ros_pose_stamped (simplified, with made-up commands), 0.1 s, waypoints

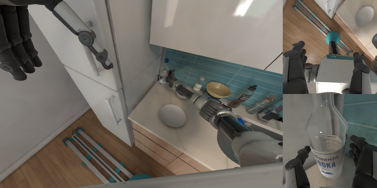R 902 -304 111, 94 30 -18, 30 -95 0, 108, tips 0 -63 145, 23 62 146, 0 62 146, -23 62 146. L 313 121 579, 0 0 -100, 0 -100 0, 126, tips 0 76 145, 23 -74 147, 0 -74 147, -23 -74 147. Base. Camera 130 -7 675, 68 -6 -73, -9 -100 0
right_pose: {position: {x: 0.9024, y: -0.3045, z: 0.1111}, orientation: {x: -0.758, y: -0.119, z: -0.634, w: 0.096}}
right_gripper: {position: 0.1077}
right_thumb: {thumb_x: 0.0000, thumb_y: -0.0632, thumb_z: 0.1448}
right_index: {index_x: 0.0230, index_y: 0.0622, index_z: 0.1465}
right_middle: {middle_x: 0.0000, middle_y: 0.0622, middle_z: 0.1465}
right_ring: {ring_x: -0.0230, ring_y: 0.0622, ring_z: 0.1465}
left_pose: {position: {x: 0.3132, y: 0.1209, z: 0.5794}, orientation: {x: 1.000, y: 0.000, z: 0.000, w: 0.000}}
left_gripper: {position: 0.1261}
left_thumb: {thumb_x: 0.0000, thumb_y: 0.0757, thumb_z: 0.1449}
left_index: {index_x: 0.0230, index_y: -0.0740, index_z: 0.1466}
left_middle: {middle_x: 0.0000, middle_y: -0.0740, middle_z: 0.1466}
left_ring: {ring_x: -0.0230, ring_y: -0.0740, ring_z: 0.1466}
base: {forward: 0.0000, left: 0.0000, turn_left: 0.000}

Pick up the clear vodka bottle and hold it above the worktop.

right_pose: {position: {x: 0.9020, y: -0.3042, z: 0.1108}, orientation: {x: -0.759, y: -0.120, z: -0.632, w: 0.096}}
right_gripper: {position: 0.0976}
right_thumb: {thumb_x: 0.0000, thumb_y: -0.0577, thumb_z: 0.1448}
right_index: {index_x: 0.0230, index_y: 0.0562, index_z: 0.1464}
right_middle: {middle_x: 0.0000, middle_y: 0.0562, middle_z: 0.1465}
right_ring: {ring_x: -0.0230, ring_y: 0.0562, ring_z: 0.1465}
left_pose: {position: {x: 0.3129, y: 0.1206, z: 0.5797}, orientation: {x: 1.000, y: 0.000, z: 0.000, w: 0.001}}
base: {forward: 0.0002, left: 0.0001, turn_left: 0.000}
